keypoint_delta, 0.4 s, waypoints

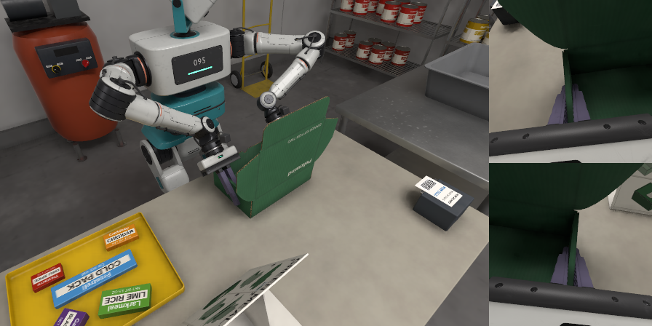R -11 704 637, 45 70 -55, -77 0 -64, 9. L 206 702 814, 46 69 -55, -77 0 -64, 9. Base. Camera 734, 1 65 76, 100 -1 0

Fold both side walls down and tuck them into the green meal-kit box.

R502521498516493505491492484 L502522499488493483519492510 B500500500
